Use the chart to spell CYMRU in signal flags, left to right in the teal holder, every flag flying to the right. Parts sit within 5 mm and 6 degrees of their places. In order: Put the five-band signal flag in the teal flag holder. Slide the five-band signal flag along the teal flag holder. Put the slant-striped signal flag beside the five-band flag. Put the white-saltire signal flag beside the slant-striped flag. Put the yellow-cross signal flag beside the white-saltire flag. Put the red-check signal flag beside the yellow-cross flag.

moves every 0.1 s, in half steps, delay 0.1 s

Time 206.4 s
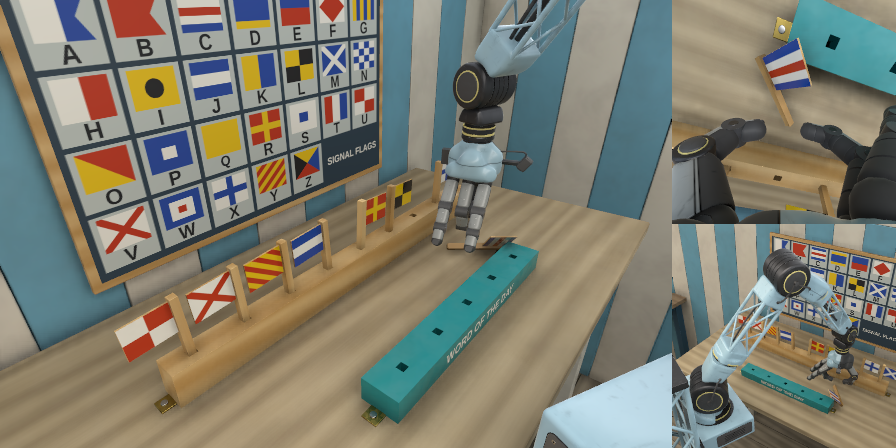C527 R567601446500600500453500412041t500466658i530625657m500530660r470625656e602447377

R500536500
R500534500
R500532500
R500530500
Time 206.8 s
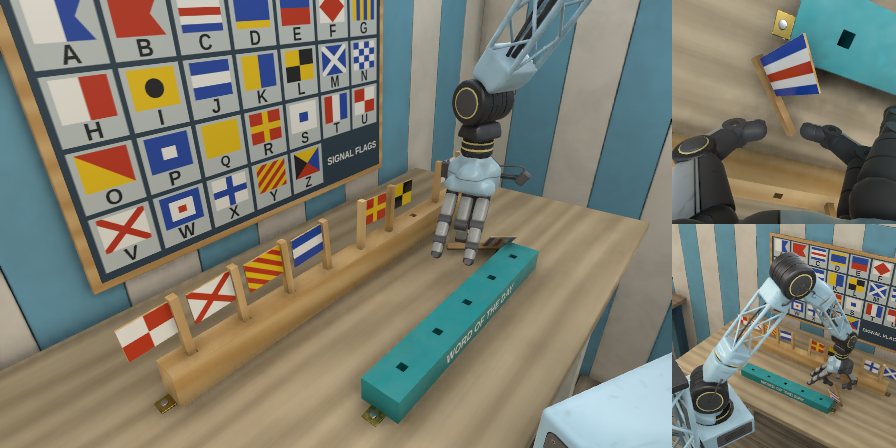C527 R567609446500600500452500412040t500467658i530625657m500530660r470625656e601450382

R499524498
R499520498
R501514502
R502510506
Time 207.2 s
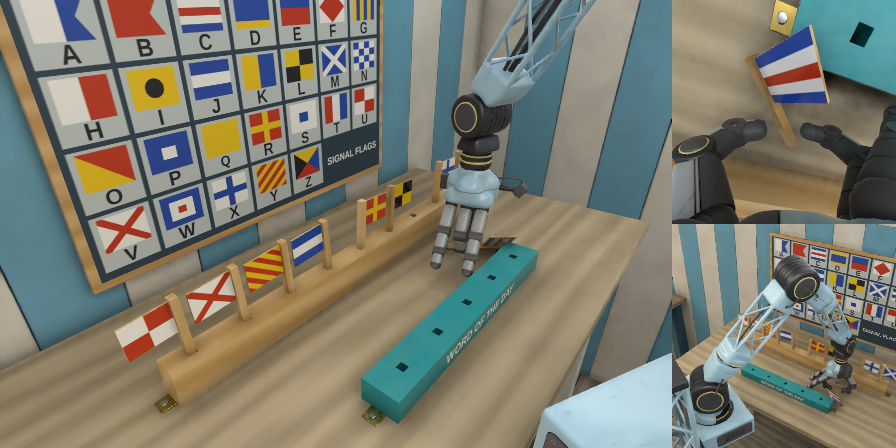C527 R567614445500600500453500412040t500467658i530625657m500530660r470625656e600453385

R504506511500502500500
R505502515500504500500
R506500519500506500500
R507500521500508500500t500502500m500498500
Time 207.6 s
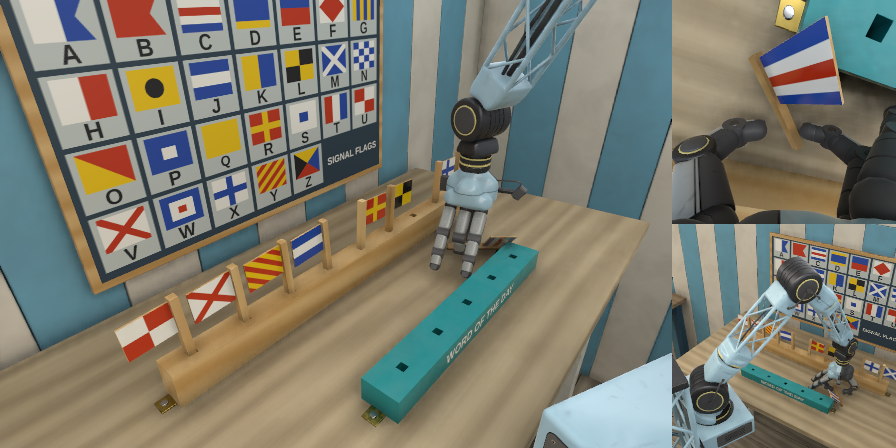C527 R568615448500600500451500413040t500467658i530625657m500530660r470625656e600454387

R507500523500508500500i500499501r500499501
R509500522500508500500t500504499i500496504m500494498r500496504
R509500522500508500500t500502500i500499500m500498500r500500501
R509500522500508500500t500502499i500498501m500496499r500498502
